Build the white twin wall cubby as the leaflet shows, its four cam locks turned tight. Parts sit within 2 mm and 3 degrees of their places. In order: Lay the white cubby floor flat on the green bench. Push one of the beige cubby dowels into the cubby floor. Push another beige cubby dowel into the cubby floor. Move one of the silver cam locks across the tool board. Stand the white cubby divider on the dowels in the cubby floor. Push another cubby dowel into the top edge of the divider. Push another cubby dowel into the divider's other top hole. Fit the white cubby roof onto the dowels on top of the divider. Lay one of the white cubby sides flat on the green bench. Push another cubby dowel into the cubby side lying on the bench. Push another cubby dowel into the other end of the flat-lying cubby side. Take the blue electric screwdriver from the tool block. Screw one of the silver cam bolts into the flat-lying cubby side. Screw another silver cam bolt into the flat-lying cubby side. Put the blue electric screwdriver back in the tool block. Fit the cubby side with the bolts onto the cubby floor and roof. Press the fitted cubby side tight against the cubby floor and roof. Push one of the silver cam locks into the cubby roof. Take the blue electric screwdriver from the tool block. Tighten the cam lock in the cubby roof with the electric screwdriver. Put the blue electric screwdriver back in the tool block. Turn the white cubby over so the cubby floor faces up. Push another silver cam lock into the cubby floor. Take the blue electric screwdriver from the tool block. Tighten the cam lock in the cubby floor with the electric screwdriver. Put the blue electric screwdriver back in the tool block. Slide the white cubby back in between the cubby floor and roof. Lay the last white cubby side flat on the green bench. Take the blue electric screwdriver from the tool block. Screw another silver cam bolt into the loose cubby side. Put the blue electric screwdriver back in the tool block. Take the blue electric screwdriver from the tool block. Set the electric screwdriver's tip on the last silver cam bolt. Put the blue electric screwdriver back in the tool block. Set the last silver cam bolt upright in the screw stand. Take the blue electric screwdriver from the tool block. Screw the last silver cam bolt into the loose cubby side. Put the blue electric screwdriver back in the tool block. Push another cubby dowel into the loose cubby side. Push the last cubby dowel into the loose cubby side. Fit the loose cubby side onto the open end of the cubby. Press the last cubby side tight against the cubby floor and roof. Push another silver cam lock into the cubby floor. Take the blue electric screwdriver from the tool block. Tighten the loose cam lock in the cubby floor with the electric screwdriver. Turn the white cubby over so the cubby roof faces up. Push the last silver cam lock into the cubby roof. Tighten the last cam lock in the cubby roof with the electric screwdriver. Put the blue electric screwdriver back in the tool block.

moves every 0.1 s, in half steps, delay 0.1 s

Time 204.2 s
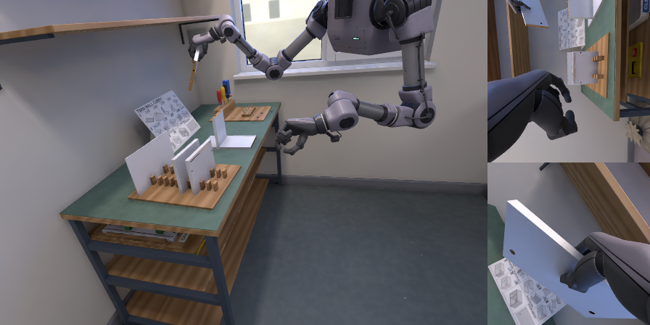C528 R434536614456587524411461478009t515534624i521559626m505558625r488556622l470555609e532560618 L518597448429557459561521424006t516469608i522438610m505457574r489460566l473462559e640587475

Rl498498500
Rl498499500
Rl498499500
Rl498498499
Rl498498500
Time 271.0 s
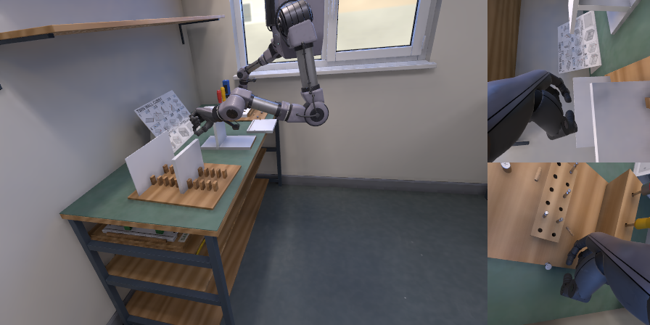C528 R488636761519583552439551440007t515531609i522562610m505543574r489540566l473538559e546545706 L434597513421557479539521410006t516469608i522438610m505457574r489460566l473462559e559587506

R479514450471520512500
R479516446471522512500
R481516451472520510500
R483514456475518509500
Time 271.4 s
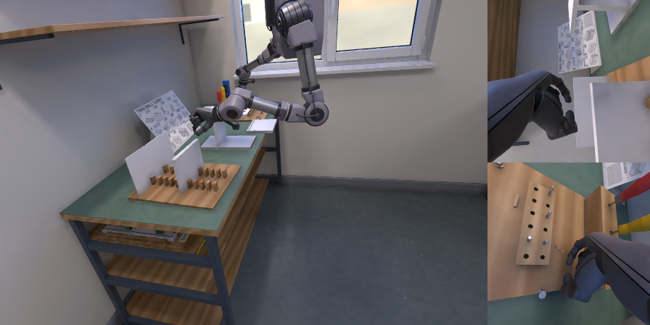C528 R484639749517594531426533441007t515531609i522562610m505543574r489540566l473538559e545547705 L434597512421557479539521410006t516469608i522438610m505457574r489460566l473462559e559587506

R489508469484512507500
R494506482490508502500
hold
hold
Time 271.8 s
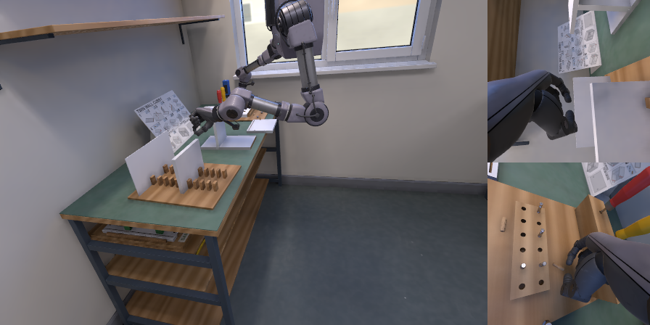C528 R481641743516597519420524444007t515531609i522562610m505543574r489540566l473538559e544548704 L434597512421557479539521410006t516469608i522438610m505457574r489460566l473462559e559587506

hold
R500500500
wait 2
R494516498500512500500
R491532496499524502500
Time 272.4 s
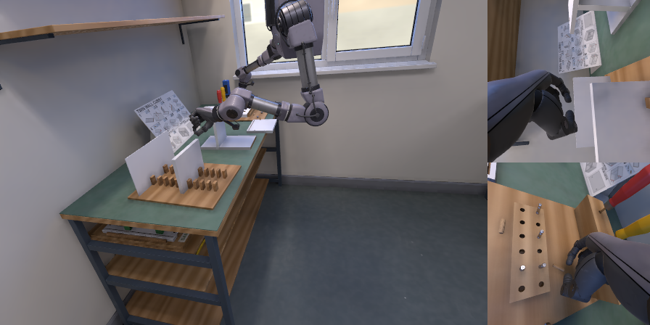C528 R481642743516597519420524445007t515531609i522562610m505543574r489540566l473538559e544549704 L434597512421557479539521410006t516469608i522438610m505457574r489460566l473462559e559587506

R492536494499520502500
R496530498502510501500
R499524502
R499520502
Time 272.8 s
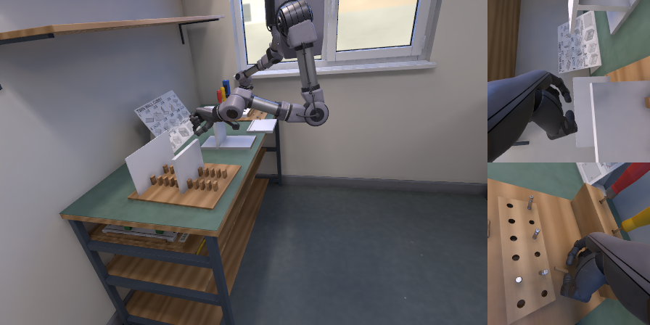C528 R480649743517597517414523455007t515531609i522562610m505543574r489540566l473538559e541555700 L434597512421557479539521410006t516469608i522438610m505457574r489460566l473462559e559587506

R500514500
hold
hold
Rt500501500i500501502
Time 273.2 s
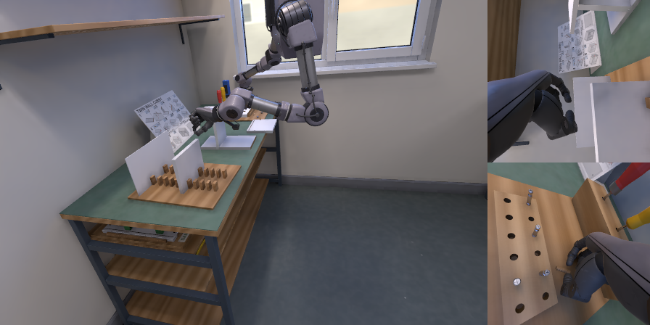C528 R480650742516597516414522455006t515531609i522560608m505543574r489540566l473538559e540556699 L434597513421557479539521410006t516469608i522438610m505457574r489460566l473462559e559587506

Rt500505500i499497502
hold
Rt500505500i499496501
Rt500504499i499496500
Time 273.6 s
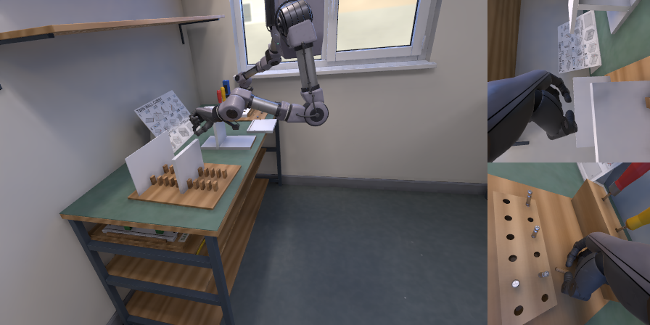C528 R479650742516597516414522454000t515535609i522557609m505543574r489540566l473538559e540556699 L434597512421557479539521410006t516469608i522438610m505457574r489460566l473462559e559587506

Rt500503500i499495500
Rt500503500
Rt500503500i499495500
Rt501500499i500499499
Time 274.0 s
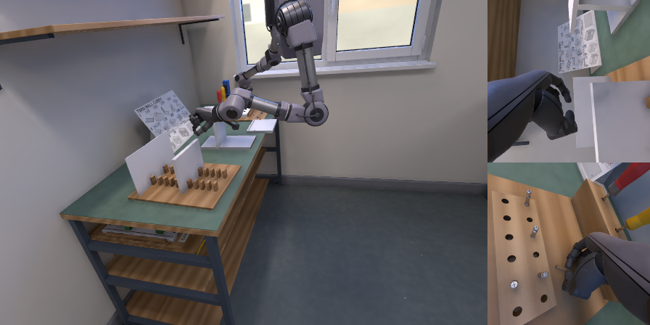C528 R479650742516597516414522455000t515538609i522555610m505543574r489540566l473538559e540556699 L434597512421557479539521410006t516469608i522438610m505457574r489460566l473462559e559587506

Rt501503497i500496497m500500499r500500498l500500499
Rt501507495i499493495m500500497r500500497l500500497
hold
Ri499492496m500500497r500500497
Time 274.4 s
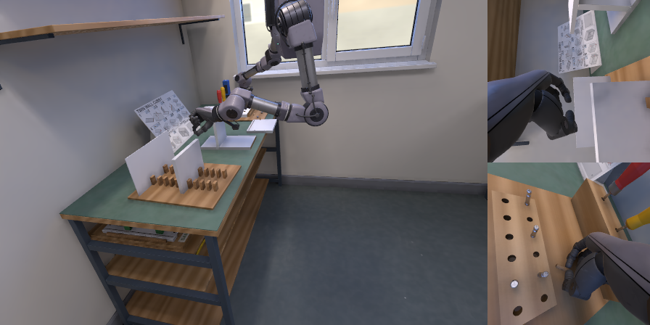C528 R479650742516597516414522455000t515538608i522555609m505543571r489540563l473538557e540556699 L434597512421557479539521410006t516469608i522438610m505457574r489460566l473462559e559587506

Rt501507497m500500497r500500497l500500498
Rm500500497l500500498
Rm500500497r500500497l500500498
Rm500500497l500501498
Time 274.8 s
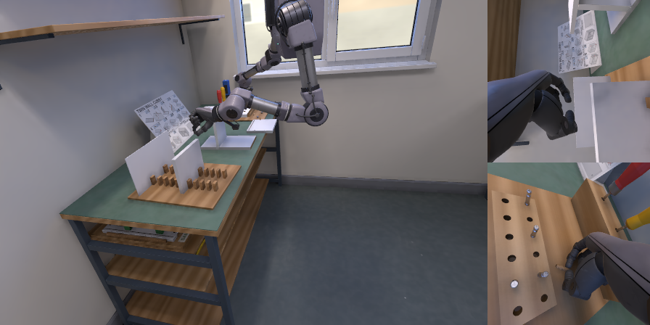C528 R479650742516597516414522455000t515538608i522555609m505543568r489540560l473538555e540556699 L434597512421557479539521410006t516469608i522438610m505457574r489460566l473462559e559587506

R508504501
R508492501m500500497r500501498l500501498
R507478503
R501466503
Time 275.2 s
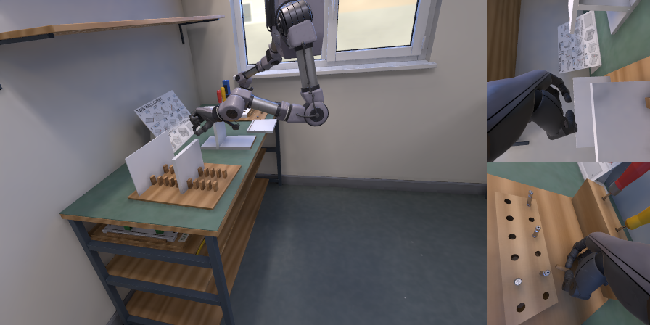C528 R480648743517597517414523455000t515538608i522554609m505543564r488541558l473539552e542554701 L434597512421557479539521410006t516469608i522438610m505457574r489460566l473462559e559588506

R500464500t501508496m500501498r500501498l500501499
R501474498
R501486498498500499500
R498494499
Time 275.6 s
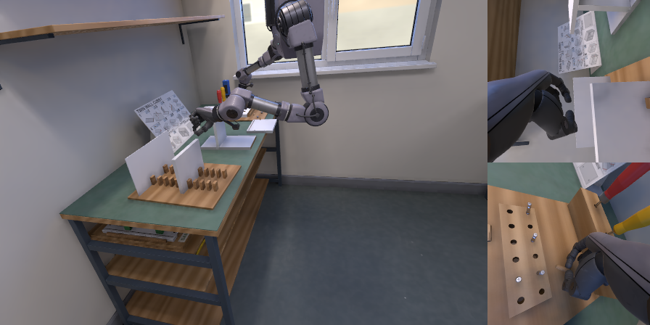C528 R480642742517597517414523455000t515538608i522554609m505544563r488542556l472540552e545548704 L434597512421557479539521410006t516469608i522438610m505457574r489460566l473462559e559587506

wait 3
R500500500
hold
hold
R505488493504490491500
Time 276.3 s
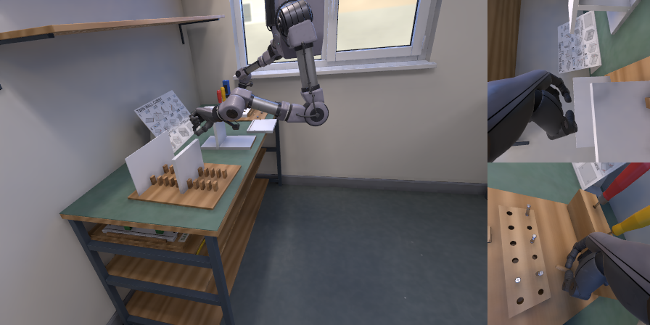C528 R480642743517597516414523455000t515538608i522554609m505544563r488542556l472540552e545548704 L434597512421557479539521410006t516469608i522438610m505457574r489460566l473462559e559587506

R509476489509478482500
R510470487512472477500
R508470482510474476500
R500476459503482482500
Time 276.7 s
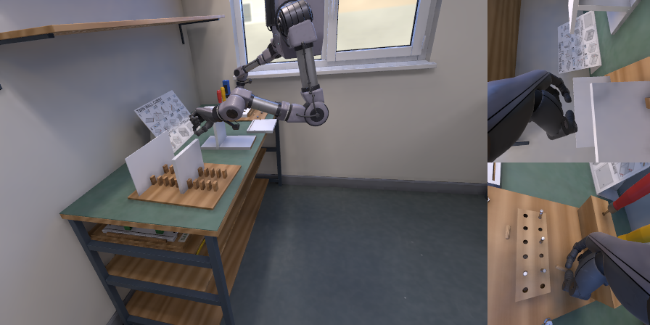C528 R482636740528592527428539443000t515538608i522554609m505544563r488542556l472540552e546545706 L434597512421557479539521410006t516469608i522438610m505457574r489460566l473462559e559587506

R491486432494488489500
R485496410487494495500
R480498397484498498500
R481498395482500497500
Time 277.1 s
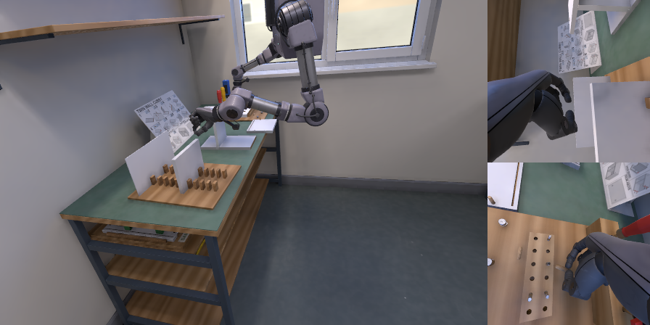C528 R479634722531592523433538436000t515538608i522554609m505544563r488542556l472540552e548547705 L434597512421557479539521410006t516469608i522438610m505457574r489460566l473462559e559588506

R482496397482500497500
R484492398482500497500
R487486395482500497500
R492480395482500497500
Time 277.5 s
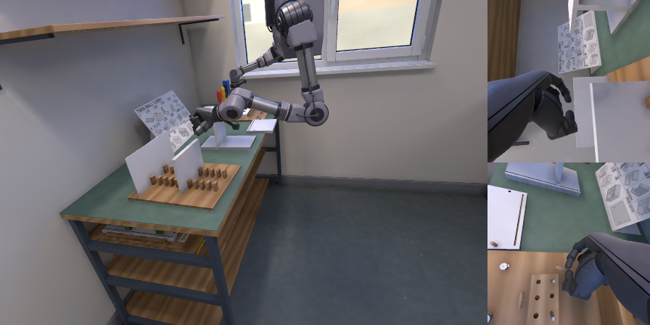C528 R476632699534594511434532432000t515538608i522554609m505544563r488542556l472540552e550552701 L434597512421557479539521410006t516469608i522438610m505457574r489460566l473462559e559588506

R496478394482500497500
R498474400482500497500
R501470399482500497500
R504468402484500496500
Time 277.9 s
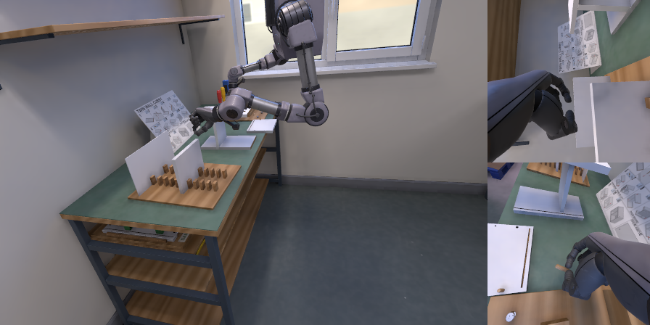C528 R476627676536593500435524428000t515538608i522554609m505544563r488542556l472540552e551556698 L434597512421557479539521410006t516469608i522438610m505457574r489460566l473462559e559588506

R507470404486502497500
R511486422492508499500
R518510445499516502500
R523534471508524506500
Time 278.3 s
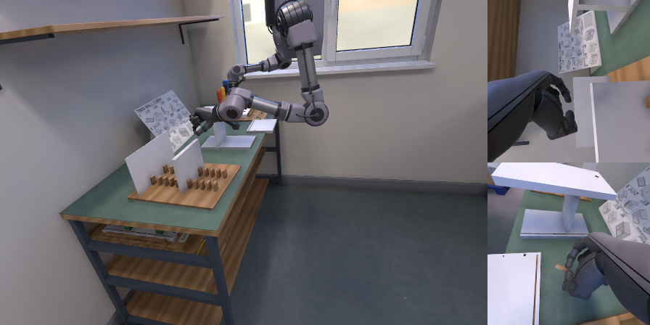C528 R479624659536593493431521431000t515538608i522554609m505544563r488542556l472540552e556562692 L434597512421557479539521410006t516469608i522438610m505457574r489460566l473462559e559588506

R528546490514530508500
R531548498516532509500
R534544501518532509500
R536536502519532512500
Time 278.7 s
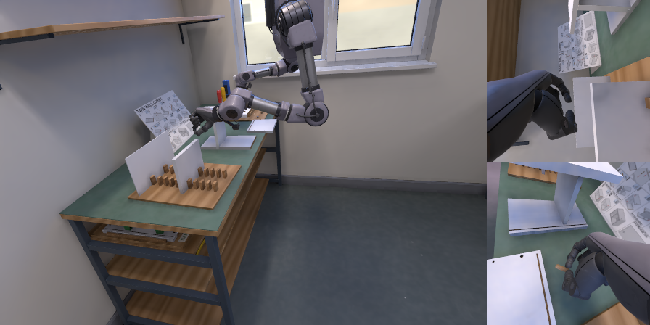C528 R485633658529596495416523451000t515538608i522554609m505544563r488542556l472540552e569567683 L434597512421557479539521410006t516469608i522438610m505457574r489460566l473462559e559587506

R540528503518532514500
R543520505517530516500
R549510503519526517500
R561498493520514515500
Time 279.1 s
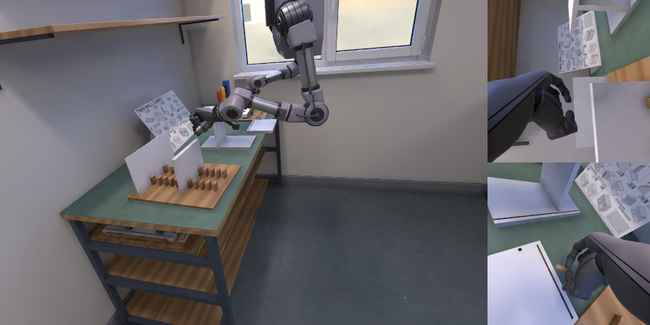C528 R494638659518598503405518474000t515538608i522554609m505544563r488542556l472540552e586566672 L434597513421557479539521410006t516469608i522438610m505457574r489460566l473462559e559587506

R567490484520502510500
R545492490513496505500
hold
hold
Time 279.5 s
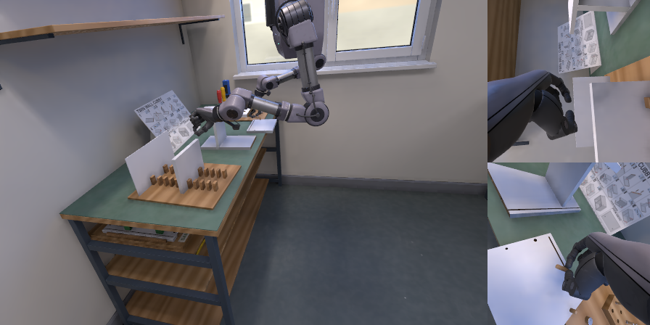C528 R503636658513598512404515475000t515538608i522554609m505544563r488542556l472540552e597562663 L434597512421557479539521410006t516469608i522438610m505457574r489460566l473462559e559587506

R497500501500500500500
R501500498 B499501500
B496507500
B490518500
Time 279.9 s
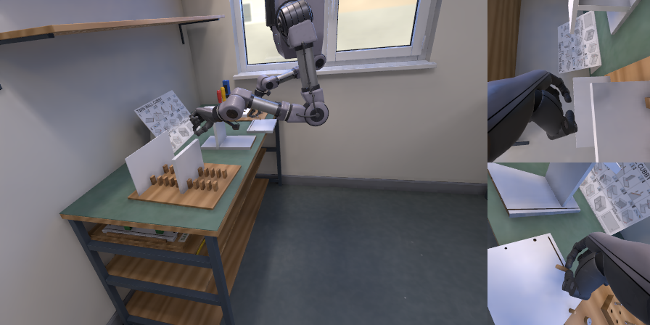C528 R503636657512598512404515475000t515538608i522554609m505544563r488542556l472540552e598563662 L435597512421557479539522410006t516469608i522438610m505457574r489460566l473462559e560587505

B483530500
B476541500
B472549500
B470553500
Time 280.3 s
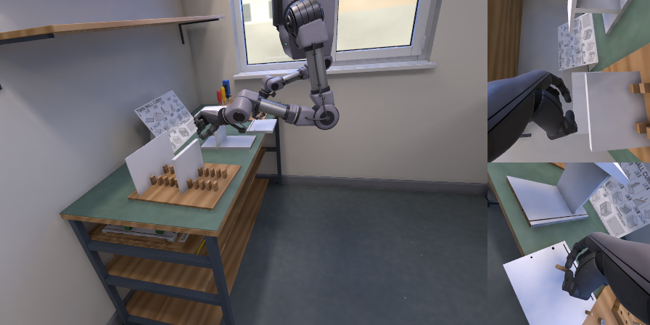C528 R513636641513598512404515475000t515538608i522554609m505544563r488542556l472540552e607563646 L444597496421557479539521410006t516469608i522438610m505457574r489460566l473462559e569588489

B470552501
B472549501
B476542500
B481532500
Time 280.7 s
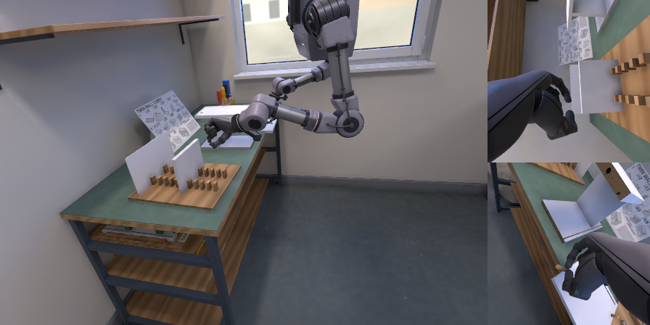C528 R525636619513598512404515475000t515538608i522554609m505544563r488542556l472540552e619563625 L457597474421557479539521410006t516469608i522438610m505457574r489460566l473462559e581587468

B488520500
hold
hold
hold
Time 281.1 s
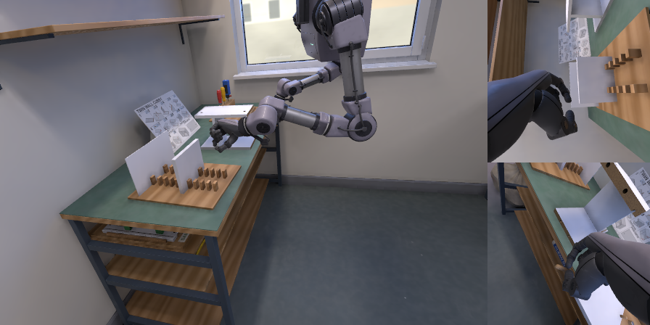C528 R528636614512598512404515475000t515538608i522554609m505544563r488542556l472540552e622563620 L460597469421557479539521410006t516469608i522438610m505457574r489460566l473462559e585587463

hold
hold
R500500500
hold
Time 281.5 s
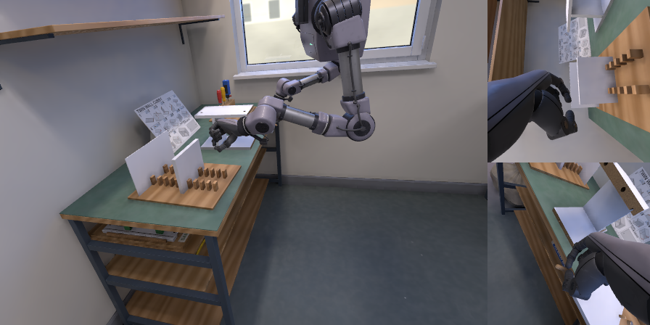C528 R528636615513598512404515475000t515538608i522554609m505544563r488542556l472540552e622563620 L460597469421557479539521410006t516469608i522438610m505457574r489460566l473462559e584587463

hold
R497500501502500501500
R485500509512502507500
R473500517523504514500
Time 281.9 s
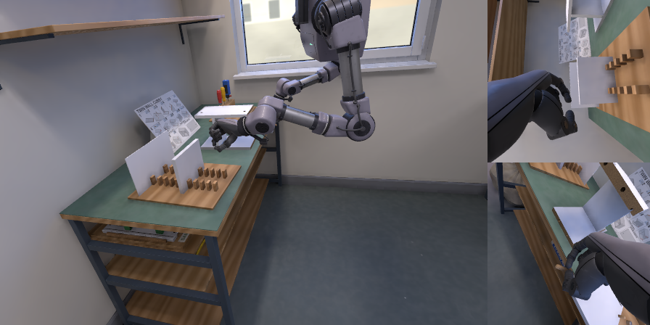C528 R526636616511598515404514476000t515538608i522554609m505544563r488542556l472540552e622564618 L460597470421557479539521410006t516469608i522438610m505457574r489460566l473462559e584587463

R470500520530506517500
R469500522532506517500
R467500521532504517500
R467500523532504517500
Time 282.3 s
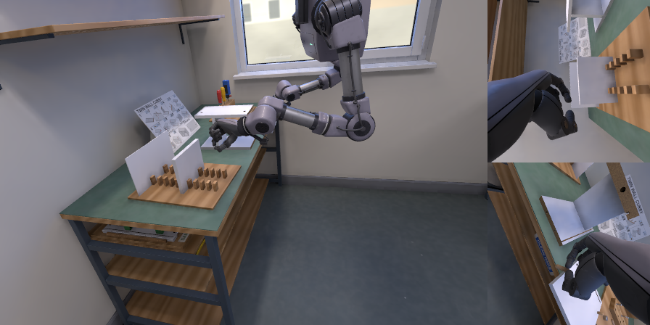C528 R519636621500593536402506482000t515538608i522554609m505544563r488542556l472540552e621570605 L460597469421557479539521410006t516469608i522438610m505457574r489460566l473462559e584587463

R467500523529506519500
R467500521529506519500
R467500521532504517500
R467500521532504517500
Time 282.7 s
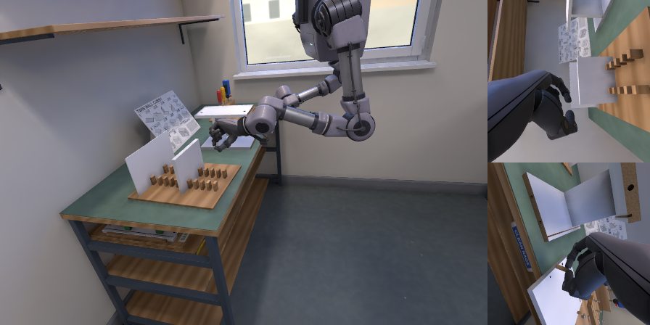C528 R512636626490582556401497486000t515538608i522554609m505544563r488542556l472540552e617574599 L460597469421557479539521410006t516469608i522438610m505457574r489460566l473462559e584587463

R467502523530504517500
R469502524530504517500
R467500523529504519500
R467502523529504519500
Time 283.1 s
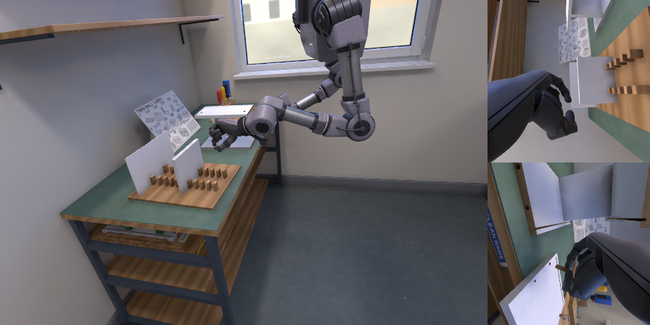C528 R505636632483566573402487488000t515538608i522554609m505544563r488542556l472540552e612577601 L460597469421557479539521410006t516469608i522438610m505457574r489460566l473462559e584587463

R467504523527504518500
R470508520526504515500
R479516513518502509500
R491524507508502506500
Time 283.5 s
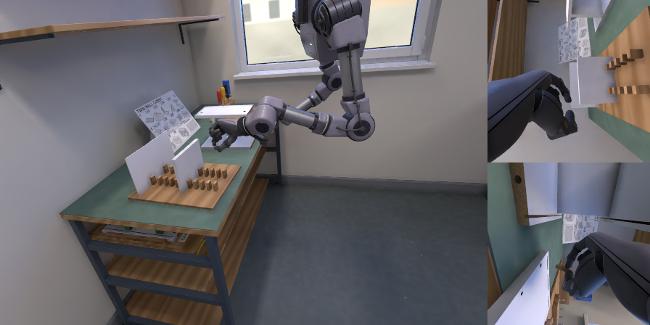C528 R498637636478550584403479488000t515538608i522554609m505544563r488542556l472540552e604580604 L460597469421557479539521410006t516469608i522438610m505457574r489460566l473462559e584587463

R497522503
R497512501502500501500
R500506500
hold
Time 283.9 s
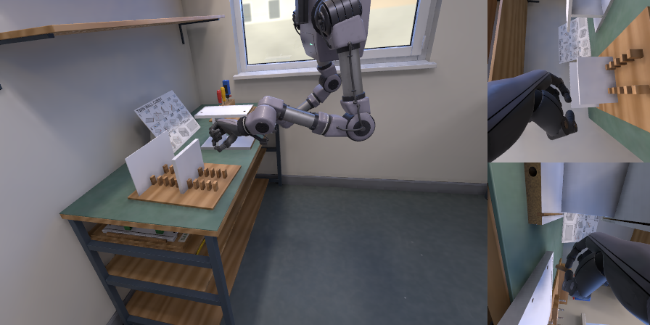C528 R498640637478548585403478488000t515538608i522554609m505544563r488542556l472540552e602581604 L460597469421557479539521410006t516469608i522438610m505457574r489460566l473462559e584587463

hold
hold
hold
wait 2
R498508504
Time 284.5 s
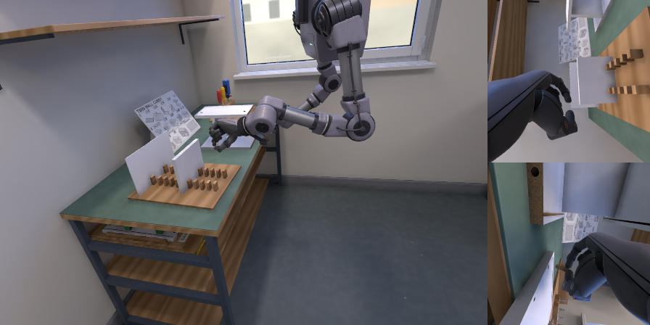C528 R498640637478548585403478488000t515538608i522554609m505544563r488542556l472540552e602581604 L460597469421557479539521410006t516469608i522438610m505457574r489460566l473462559e584587463

R499516508
R499514508499500502500
R500510504
R500506500
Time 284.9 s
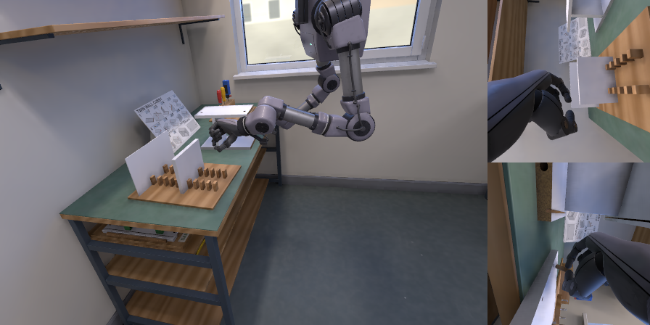C528 R498643638478549585403477488000t515538608i522554609m505544563r488542556l472540552e600582605 L460597469421557479539521410006t516469608i522438610m505457574r489460566l473462559e584587463

R498506499
R499506497
R502504496
R502504494
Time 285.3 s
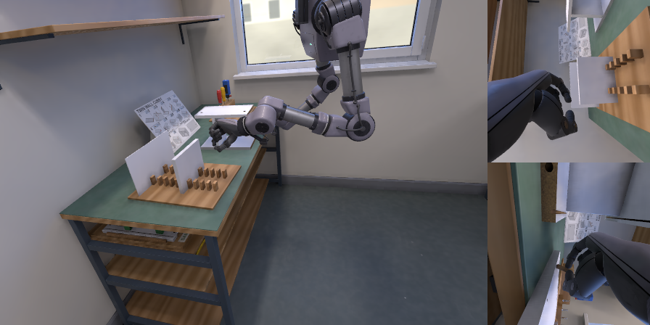C528 R498644638478549585403477488000t514538608i522554609m505544563r488542556l472540552e600582604 L460597469421557479539521410006t516469608i522438610m505457574r489460566l473462559e584587463

R502504496
hold
R499500497
hold
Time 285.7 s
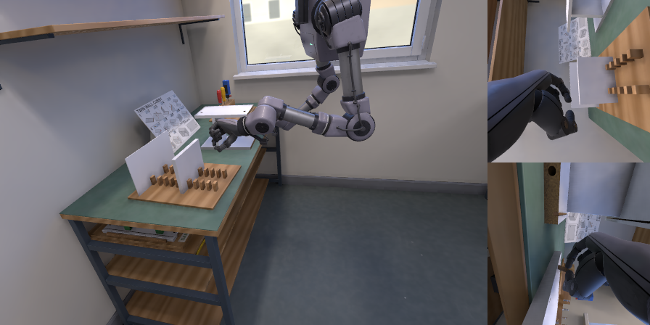C528 R498645637478549585403477488000t514538608i522554609m505544563r488542556l472540552e600582604 L460597469421557479539521410006t516469608i522438610m505457574r489460566l473462559e584587463

hold
hold
hold
R502502496508500501500t502506496i499494497m500501500r500501500l500501499
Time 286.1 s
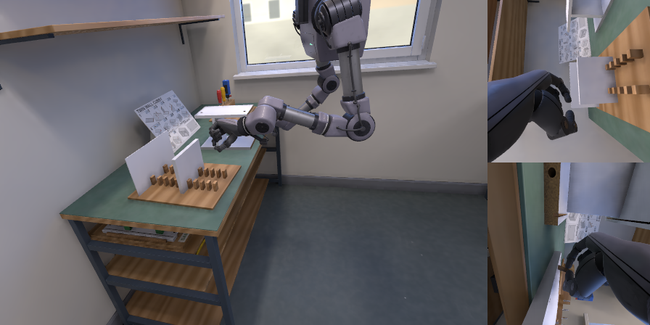C528 R498645637478549585403477488000t514538608i522554609m505544563r488542556l472540552e600582604 L460597469421557479539521410006t516469608i522438610m505457574r489460566l473462559e584587463

R501502492518500503500t502505497i499496498
R502502490522500505500t502504497
R502502490521500507500t502504498i500497499m500500501r500500501l500499501
R501502492521500507500t502503499i500498499m500499502r500499502
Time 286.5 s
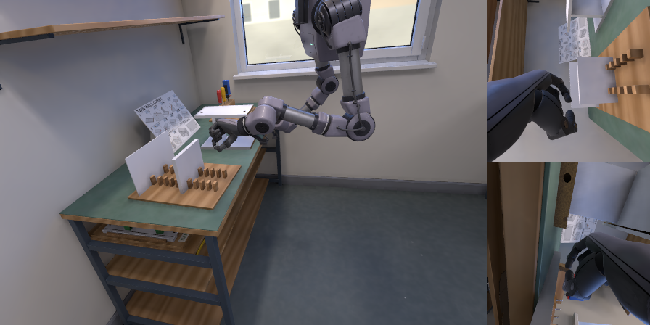C528 R498644635476535591404476484000t515538608i521554610m505545563r488543556l472540551e597584602 L460597469421557479539521410006t516469608i522438610m505457574r489460566l473462559e584587463

R500502494519500506500m500499503l500499502
R500502496510500502500t501502499m500499503r500499502l500499502
R499500497r500499502
Rm500500502r500499502l500499502
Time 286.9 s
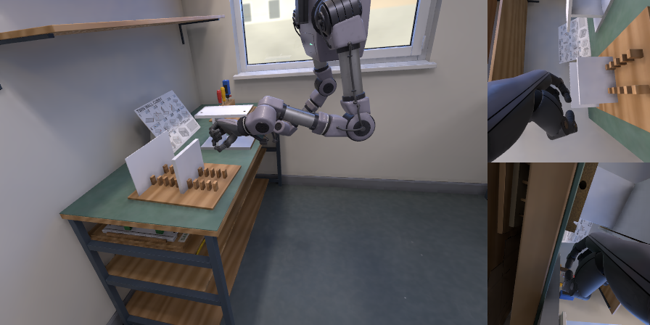C528 R498644634475526593405475482000t515537608i521554610m505544566r488542558l473539553e595585600 L460597469421557479539521410006t516469608i522438610m505457574r489460566l473462559e584587463

R500500500500500500500
Rt501502499i500499499m500500501r500500501
Rt500501500i500499500m500500499r500501500l500500499
Rt500499500i500501500r500500499
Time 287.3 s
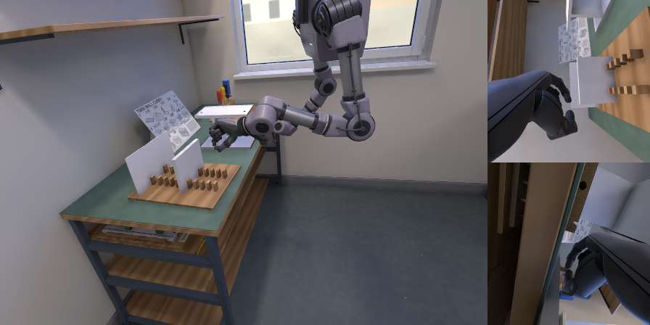C528 R498644634475526593405475482000t515537608i522554610m505544567r488541560l473538554e595585600 L460597469421557479539521410006t516469608i522438610m505457574r489460566l473462559e584587463

Rr500500499
Rt500498500i500501500
Rt500497500i500503500m500500502r500500501l500500501
Rt500494500i500507500m500499505r500499504l500499504
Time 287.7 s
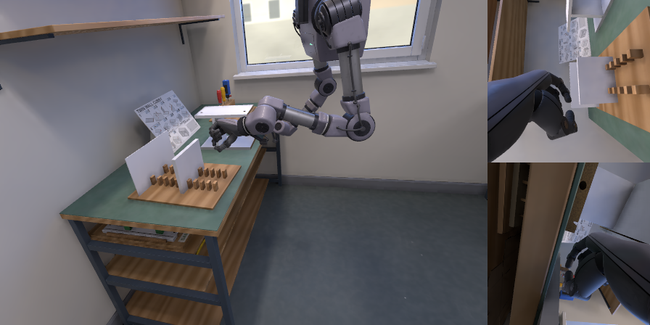C528 R498644634475526593405475482000t515535608i522556610m505544566r488541559l473538553e595585600 L460597469421557479539521410006t516469608i522438610m505457574r489460566l473462559e584587463

Rm500500506r500499505l500499505
Rm500500505r500499505
Rm500500503l500500502
Rm500500502r500500502l500500501
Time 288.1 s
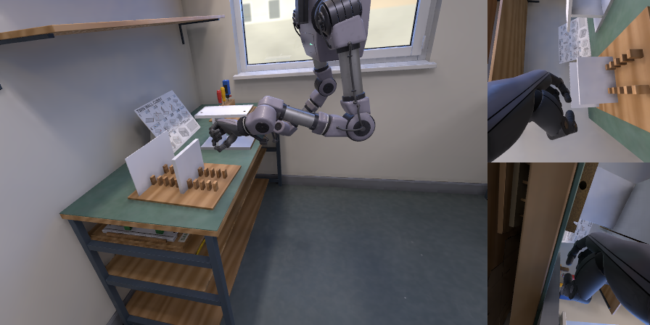C528 R498644634475526593405475482007t515530608i522562610m505544573r489540565l473538559e595585600 L460597469421557479539521410006t516469608i522438610m505457574r489460566l473462559e584587463

Rl500500501
Rr500500501
Rt501501500
hold
hold
hold
R499500502
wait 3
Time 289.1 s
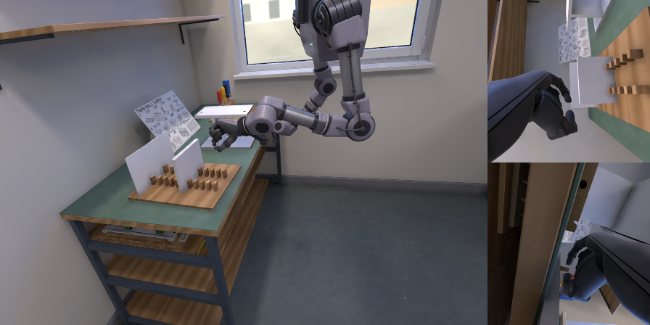C528 R498644635475526593405475482007t516531608i522562610m505544574r489540566l473538559e595585600 L460597469421557479539521410006t516469608i522438610m505457574r489460566l473462559e584587463

R502482501
R502466501498500499500
R507472505486500497500
R512484507474500494500
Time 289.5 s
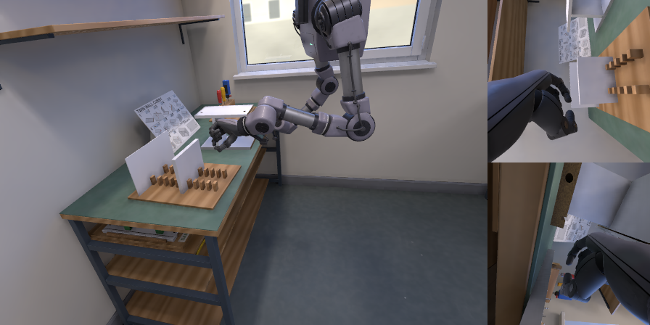C528 R499640635476531592405475483007t516531608i522562610m505544574r489540566l473538559e599583601 L460597469421557479539521410006t516469608i522438610m505457574r489460566l473462559e584587463

R516490509468500493500
R516494509466500493500
R513500505471500492500
R509504504478500495500
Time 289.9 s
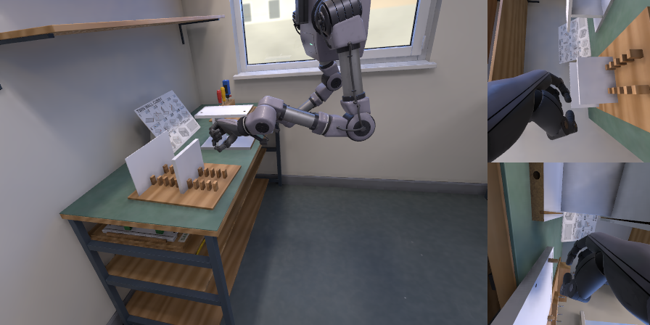C528 R502639636478553582403478489007t516531608i522562610m505544574r489540566l473538559e606579605 L460597469421557479539521410006t516469608i522438610m505457574r489460566l473462559e584587463

R506512502488500497500
R504518502496500498500
R502518501
R502516501
